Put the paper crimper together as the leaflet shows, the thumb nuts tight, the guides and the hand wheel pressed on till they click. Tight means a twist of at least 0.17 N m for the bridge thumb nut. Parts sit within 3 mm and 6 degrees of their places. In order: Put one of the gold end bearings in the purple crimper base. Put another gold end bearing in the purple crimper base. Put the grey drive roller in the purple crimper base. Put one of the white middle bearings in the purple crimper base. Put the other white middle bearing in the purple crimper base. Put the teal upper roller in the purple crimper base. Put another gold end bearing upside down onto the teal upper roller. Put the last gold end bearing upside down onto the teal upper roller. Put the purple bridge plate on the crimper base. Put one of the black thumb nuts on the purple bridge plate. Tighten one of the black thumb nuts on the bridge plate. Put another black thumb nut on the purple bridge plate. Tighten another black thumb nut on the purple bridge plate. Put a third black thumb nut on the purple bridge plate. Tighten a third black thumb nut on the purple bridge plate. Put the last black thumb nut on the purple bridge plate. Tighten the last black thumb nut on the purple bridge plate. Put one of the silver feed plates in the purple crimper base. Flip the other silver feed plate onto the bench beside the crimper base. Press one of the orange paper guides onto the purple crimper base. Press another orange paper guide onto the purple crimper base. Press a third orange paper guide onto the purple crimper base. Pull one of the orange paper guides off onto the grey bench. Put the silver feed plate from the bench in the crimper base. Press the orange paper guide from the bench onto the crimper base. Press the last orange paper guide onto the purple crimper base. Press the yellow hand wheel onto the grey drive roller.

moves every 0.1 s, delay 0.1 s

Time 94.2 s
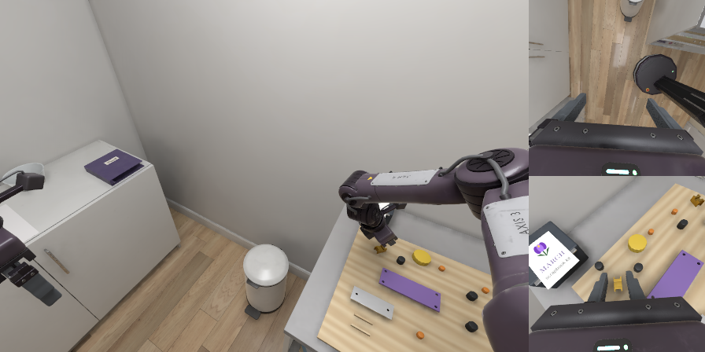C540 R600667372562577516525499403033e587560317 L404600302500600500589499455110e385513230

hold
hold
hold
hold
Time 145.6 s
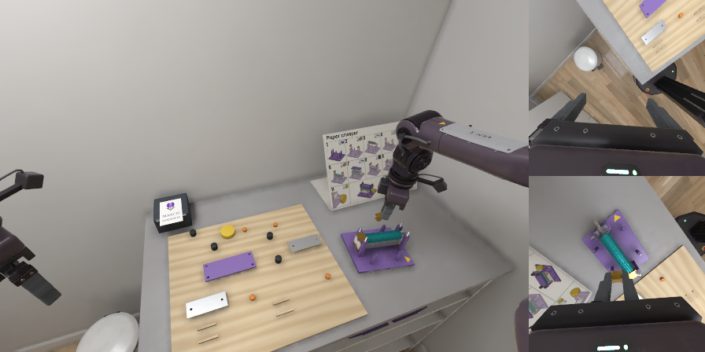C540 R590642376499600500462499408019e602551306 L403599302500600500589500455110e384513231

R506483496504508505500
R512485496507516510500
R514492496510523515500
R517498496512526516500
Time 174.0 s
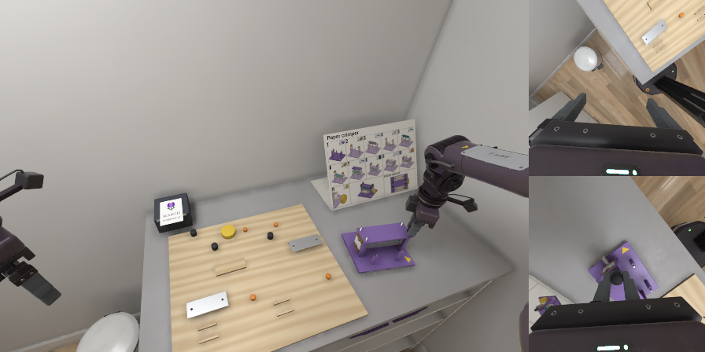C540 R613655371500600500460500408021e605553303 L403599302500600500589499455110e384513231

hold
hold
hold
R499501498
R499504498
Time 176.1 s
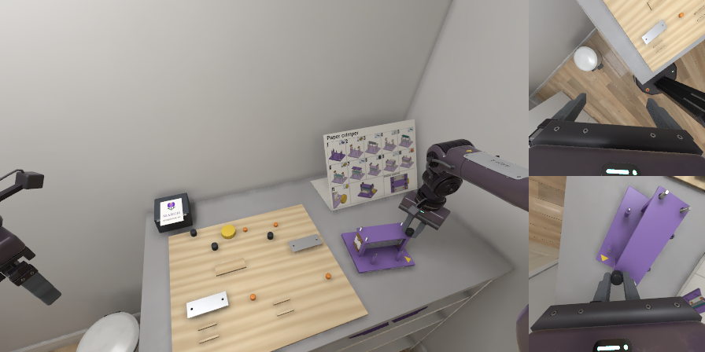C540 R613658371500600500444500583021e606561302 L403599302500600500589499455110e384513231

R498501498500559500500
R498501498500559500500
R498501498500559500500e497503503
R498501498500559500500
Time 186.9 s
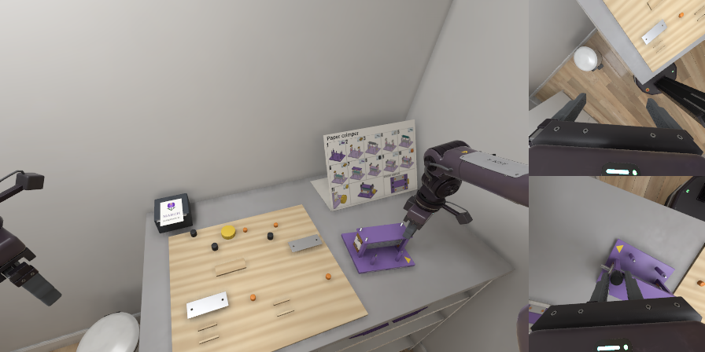C540 R613658371500600500425500434028e605558303 L403600302500600500589499455110e384513231

hold
hold
hold
hold
R499499498500513500500
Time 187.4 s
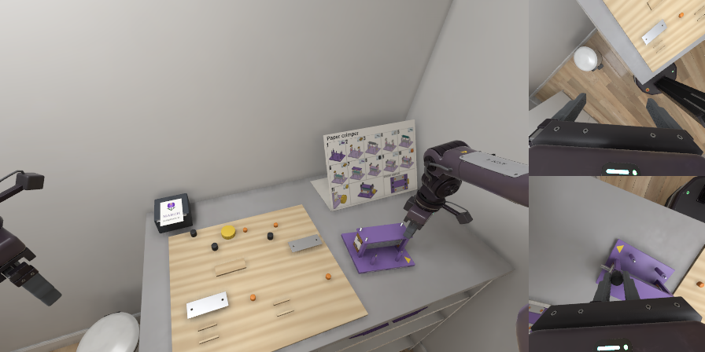C540 R613658371500600500425500434021e605558303 L403600302500600500589499455110e384513231

R499499498500537500500
R499499498500553500500e497501502
R499499498500558500500
R499499498500558499500
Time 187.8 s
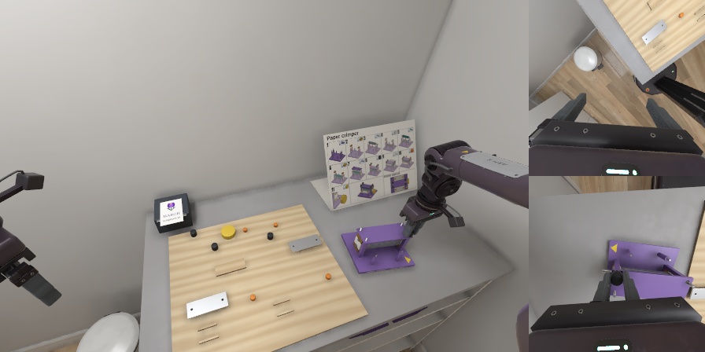C540 R613658371500600500403500476021e605558303 L403600302500600500589499455110e384513231

R499499498500558499500
R499499498500559500500
R499499498500559500500
R499499498500558500500
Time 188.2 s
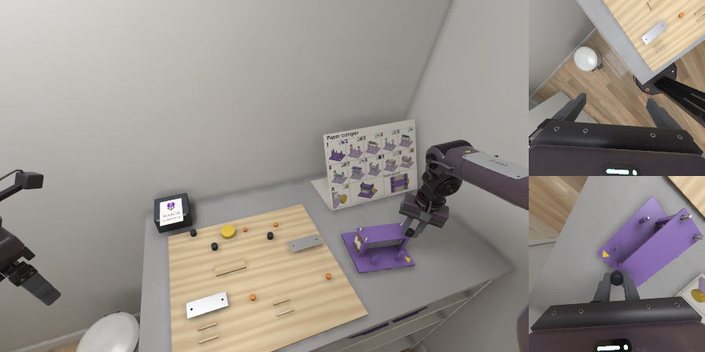C540 R613658371500600500420500561021e606560302 L403599302500600500589500455110e384513231

R499499498500558500500
R499499498500559500500
R499499498500559500500
R499499498500558500500
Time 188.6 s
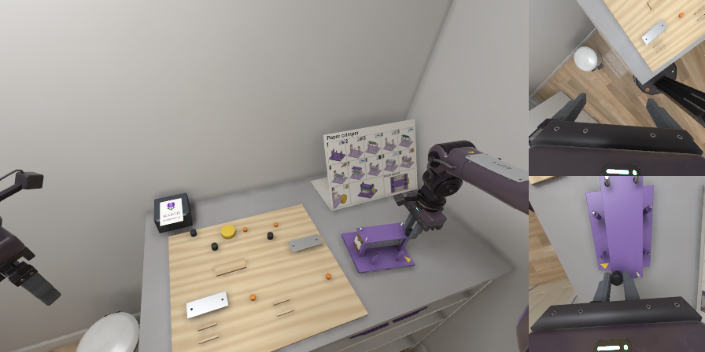C540 R613658371500600500497500600021e606563301 L403599302500600500589499455110e384513231

R499499498500558500500
R499499498500558500500e497502503
R499499498500559500500
R499499498500559500500
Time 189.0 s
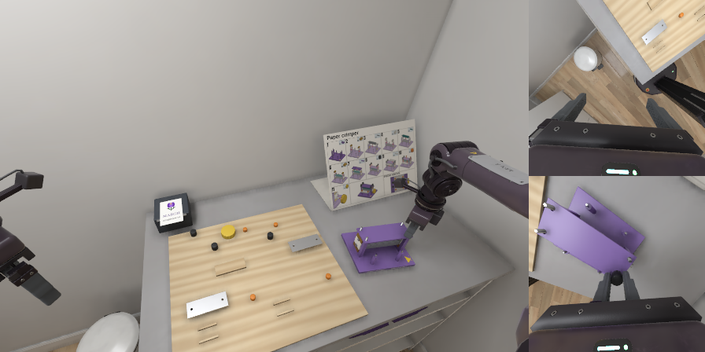C540 R613658371500600500576500566021e606564301 L403599302500600500589499455110e384513231

R499499498500558500500
R499499498500558500500
R499499498500558500500
R499499498500558500500
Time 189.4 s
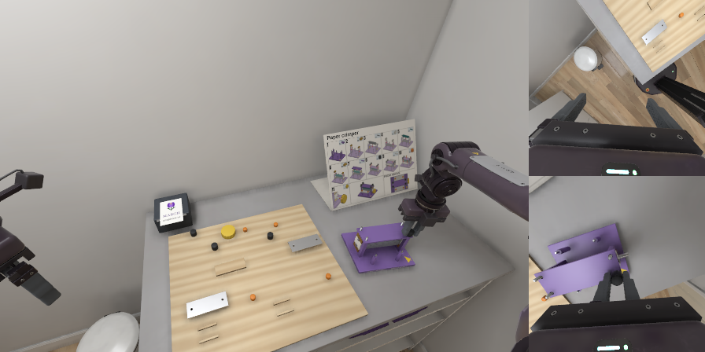C540 R613658371500600500598500482021e606566301 L403599302500600500589499455110e384513231

R499499498500559500500
R499499498500545500500
R499499498500521500500
hold
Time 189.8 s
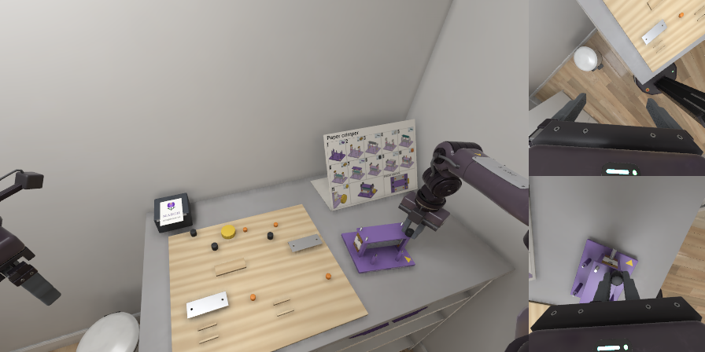C540 R613658371500600500555500417021e606568300 L403599302500600500589499455110e384513231

R499499498500501500500
hold
hold
R499499498500500500510
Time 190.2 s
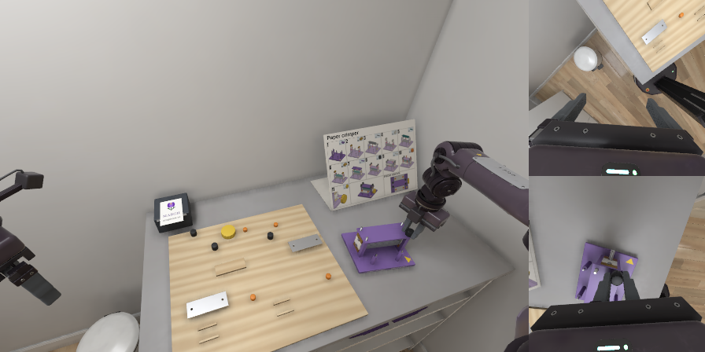C540 R613658371500600500551500414021e606568300 L403599302500600500589499455110e384513231

R499499498500500500507
hold
hold
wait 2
R499498498500486500500e497496505
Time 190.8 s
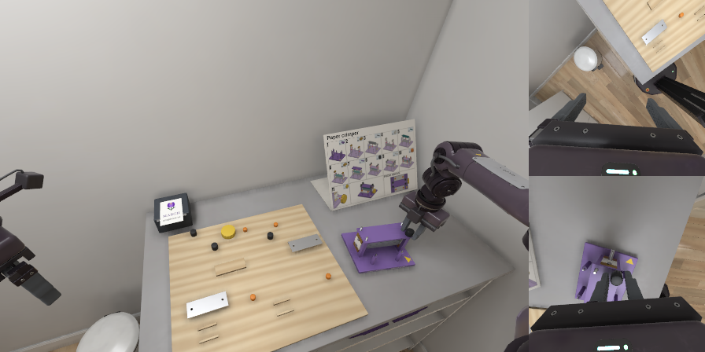C540 R613658371500600500551500414028e606568300 L403599302500600500589499455110e384513231

R499498499500463500500
R499498499501447500500
R499499498500442500500
R500498498500442500500
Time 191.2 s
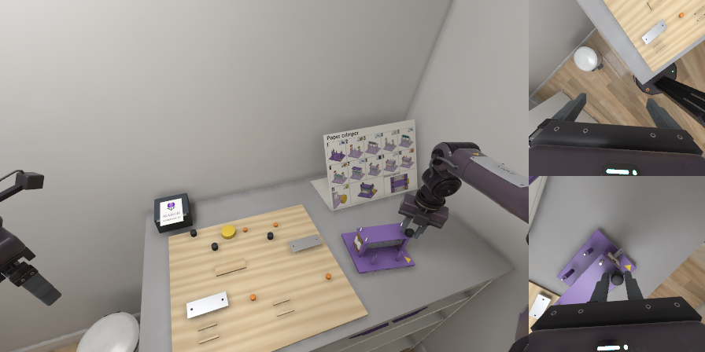C540 R613658371500600500590500457028e606567300 L403600302500600500589499455110e384513231

R499499498500442500500
R499499498500442500500
R499498498500441500500
R499499498500441500500
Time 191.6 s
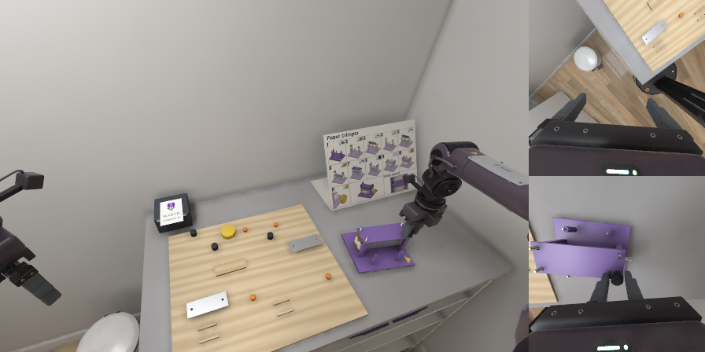C540 R613658371500600500590500543028e606565301 L403600302500600500589499455110e384513231

R499499498501442500500e499494503
R500499498501442500500
R500498498500442500500
R499498499500442500500
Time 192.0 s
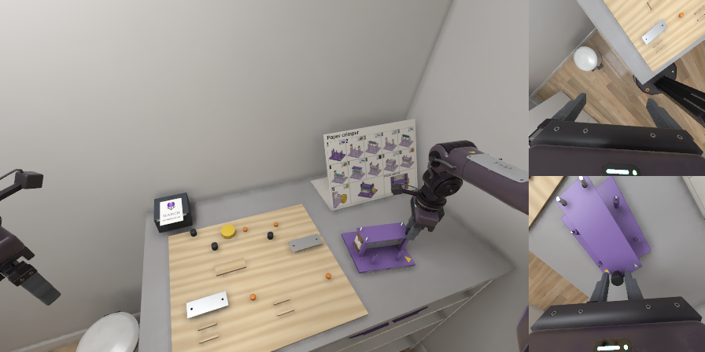C540 R613658371499600500524500597028e606563301 L403599302500600500589499455110e384513231

R499499499500441500500
R499499498500441500500
R499499498501442500500
R500499498501442500500
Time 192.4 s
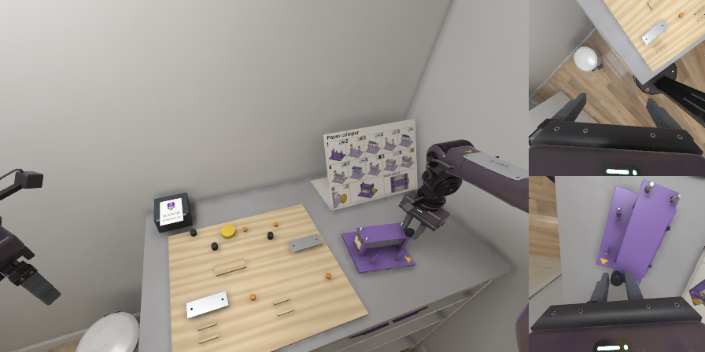C540 R612658371500600499439500579028e606561302 L403599302500600500589499455110e384513231

R500498498500442500500e495493504
R499498499500442500500
R499498499501441500500
R499499498500441500500
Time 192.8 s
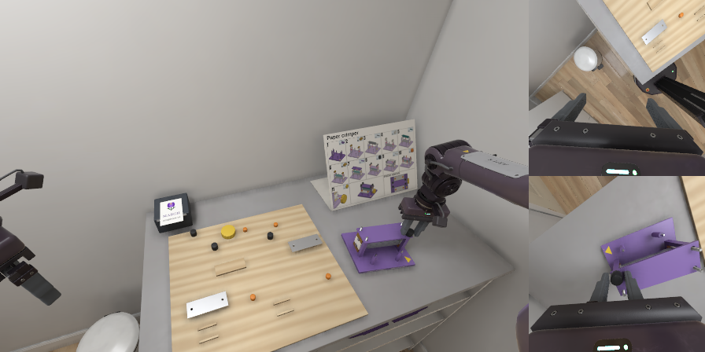C540 R613658371500600500400500503028e605559303 L403599302500600500589500455110e384513231

R499499498500442500500
R499499499500442500500
R500499498500442500500
R499498499501455500484
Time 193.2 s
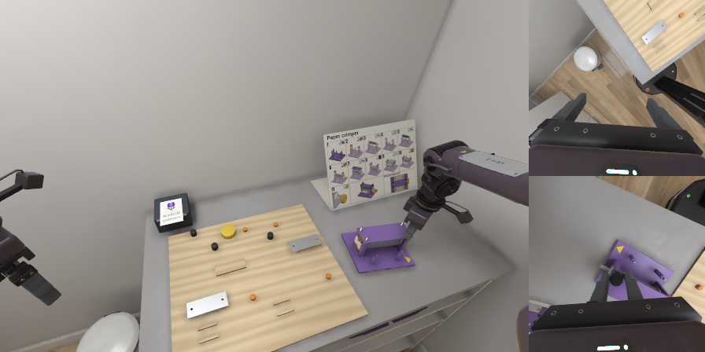C540 R613658371500600499435500424028e605557303 L403599302500600500589499455110e384513231

R499498499500478500500
hold
R499499498500500500500
hold
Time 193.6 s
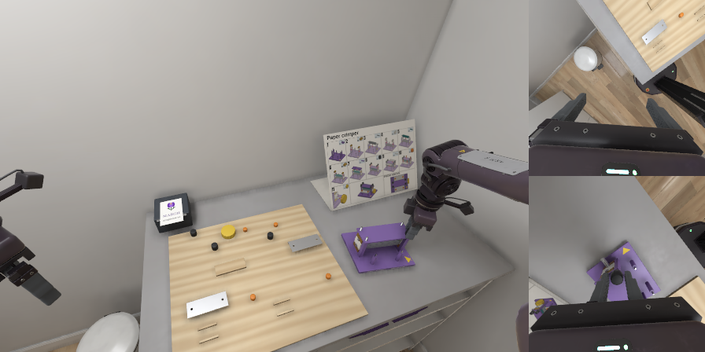C540 R612658371500600500461500408023e605556304 L403599302500600500589499455110e384513231

hold
R500499498500514500500
R500499498500537500500e497501503
R500499498500553500500
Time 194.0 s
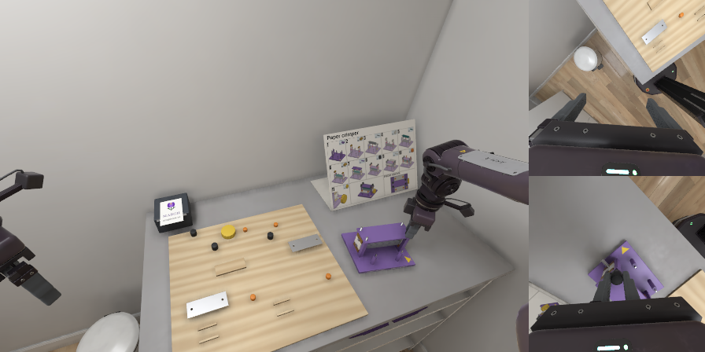C540 R613658371500600500446500416021e605556303 L403599302500600500589499455110e384512231

R499499497500558500500
R499499497500559500500
R499499497500558500500
R499499497500558500500
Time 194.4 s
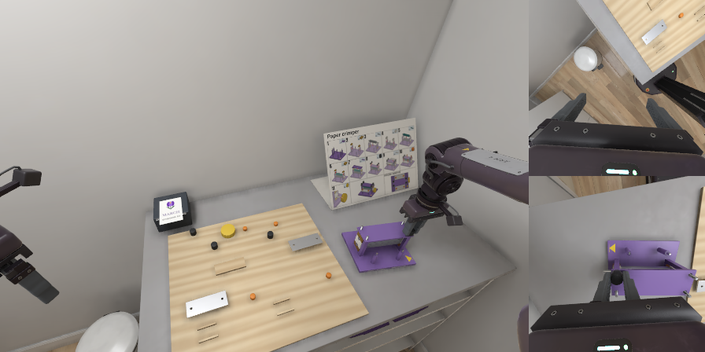C540 R613657371500600500401500487021e605557302 L403598302500600500589500455110e384512230

R499499497500559500500
R499499497500559500500
R498499497500558500500
R498499497499558500500e494502504
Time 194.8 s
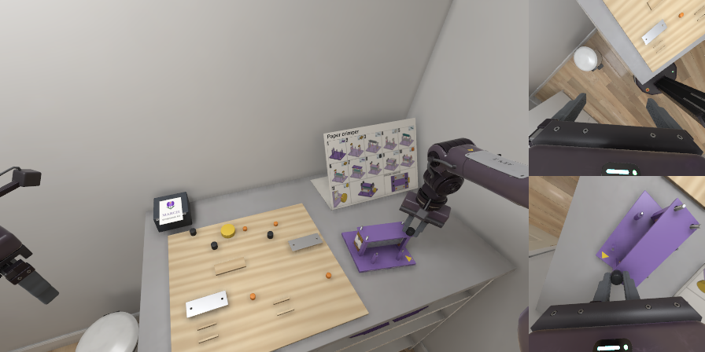C540 R613657371500600500428500569021e606559301 L403598302500600500589499455110e384512230

R498499497499558500500
R498499497500558500500
R498499498500558500500
R498499498500559500500
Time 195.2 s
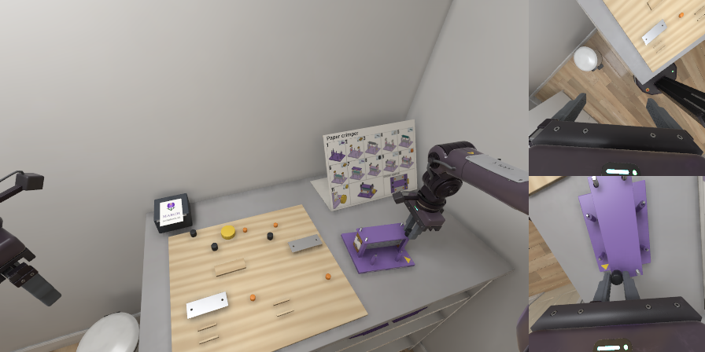C540 R613659371500600500508500600021e606562301 L403600302500600500589499455110e384513231

R498499498500559500500
R498499498500558500500
R498499499500558500500
R499499498500559501500
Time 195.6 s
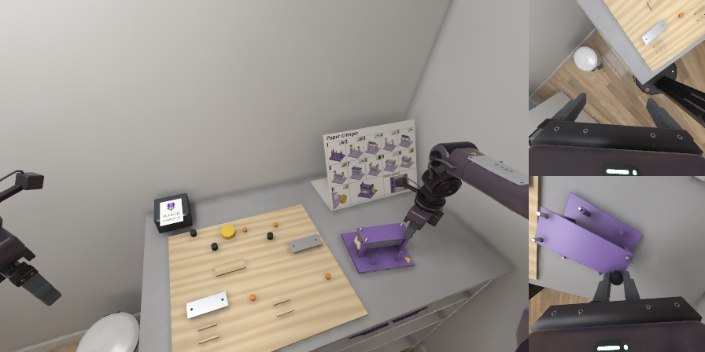C540 R613659371500600500582500557021e606565301 L403600302500600500589500455110e384513231

R499499498500559501500
R499499498500559500500
R499499498500559500500e497502503
R499499498500555500500
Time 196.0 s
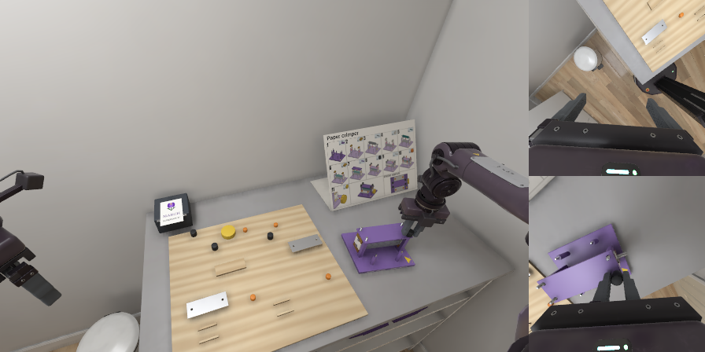C540 R613659371500600500596500473022e606567301 L403600302500600500589499455110e384513231

R499499499500548500500
R499499499500537500500
R499499498500524500500
R499499498501516500500
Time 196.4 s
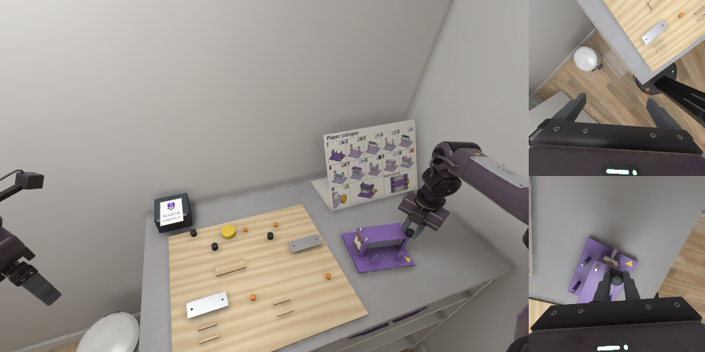C540 R613658371500600500561500421021e606568301 L403599302500600500589499455110e384513231

R499499498501511500500
R499499498500506500500
hold
hold
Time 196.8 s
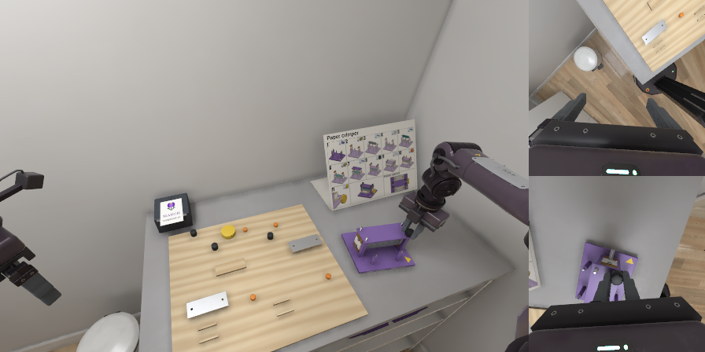C540 R613658371500600500550500413021e606568300 L403599302500600500589499455110e384513231

R499499498500510500500
R500499498500518500500
R500499499500517500500
R500499498500513500500
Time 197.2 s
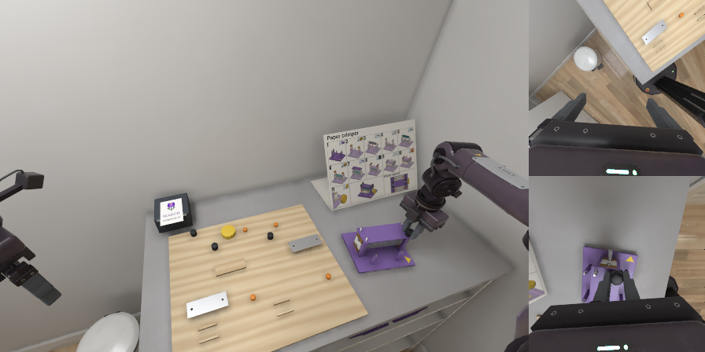C540 R613658371500600500536500407021e606568300 L403600302500600500589499455110e384513231

R499499498500508500500
hold
hold
R499499498500501500510
R499499498500501500507
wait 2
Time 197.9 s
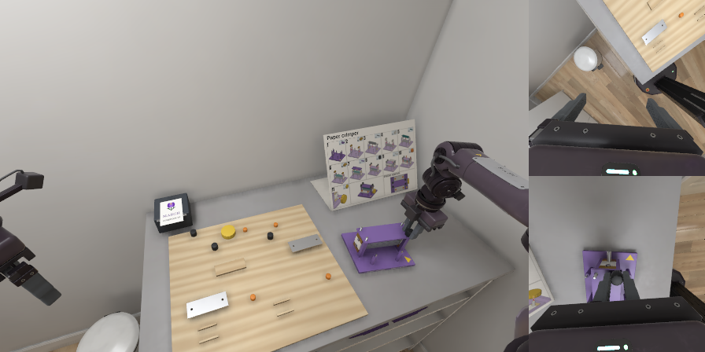C540 R613658371500600500527500404021e606569300 L403600302500600500589499455110e384513231

hold
hold
R499497498
R499486499501499500500
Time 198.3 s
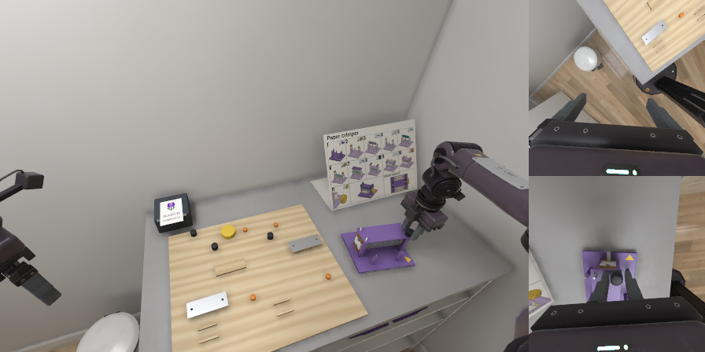C540 R613658371500600500527500404028e606569300 L403599302500600500589499455110e384513231

R500476499501496500500
R500480498500485499500
R499488498500474500500
R498491498500469500500
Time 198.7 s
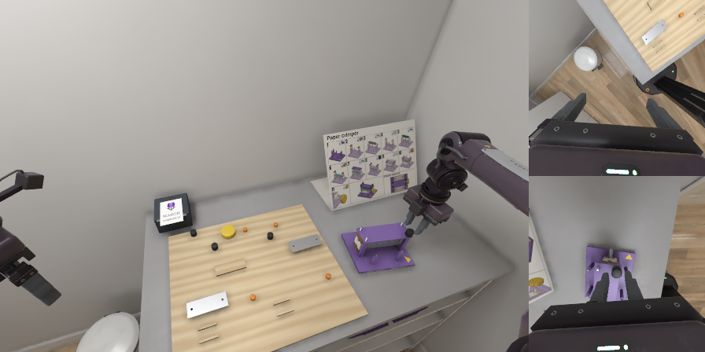C540 R613651371500600500542500409028e608566299 L403599302500600500589500455110e384513231

R499490498500469500500
R496488494500472500500
R493486489500475500500
R492490486500473500500
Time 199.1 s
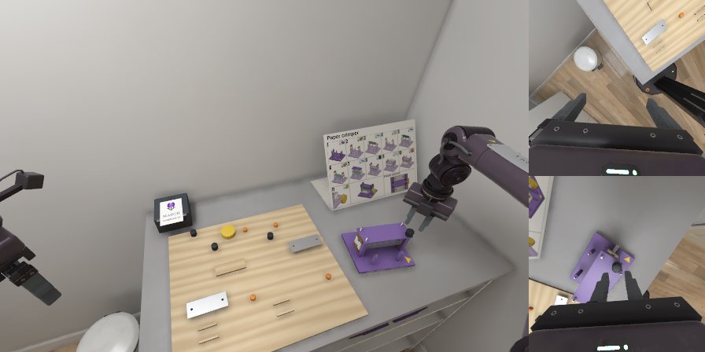C540 R612647369500600500577500436028e609564298 L403600302500600500589499455110e384513231

R492496486500470500500
R491500486500468500500
R490501486500468500500
R490501485500468500500
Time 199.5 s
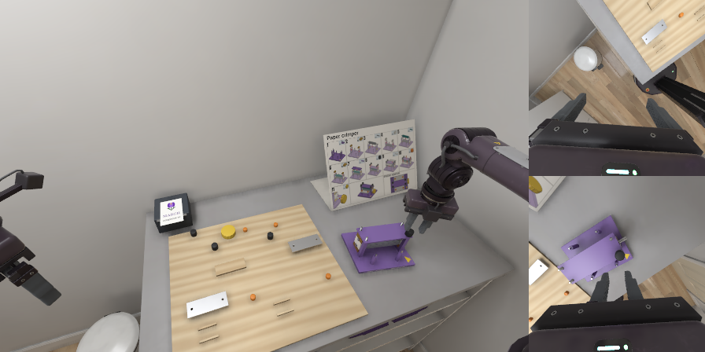C540 R608646364500600500598500478028e613562293 L403599302500600500589499455110e384513231

R490501483500468500500
R488501482500468500500
R488501481500468500500
R489501482500468500500
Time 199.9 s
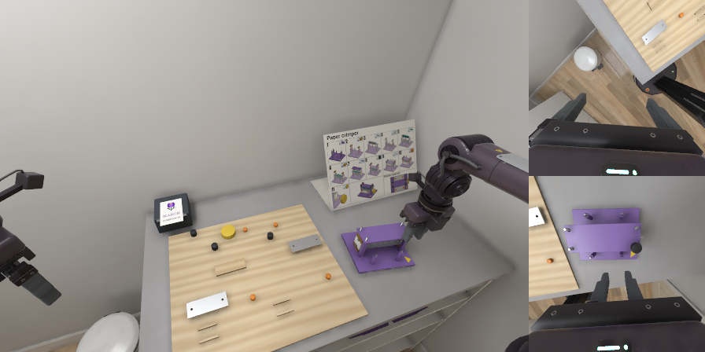C540 R603647357500600500596500527028e616560288 L403600302500600500589499455110e384513231

R491501485500467500500
R492501487500467500500
R492500488500468500503
R492500488500468500500
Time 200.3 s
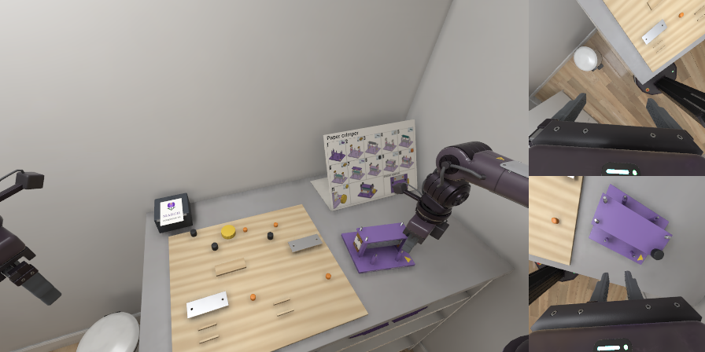C540 R600648351500600500572500570028e619558284 L403600302500600500589499455110e384513231

R492500488500468500500
R492500487500468500500
R491501486500468500500
R492501487500469500500
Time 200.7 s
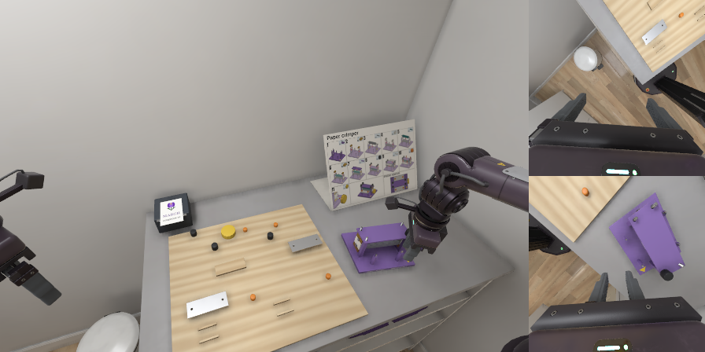C540 R596648347500600500530500595031e620557281 L403600302500600500589499455110e384513231

R492500488500472500500
R494500490500479500500
R496500493500486500500
R498499496
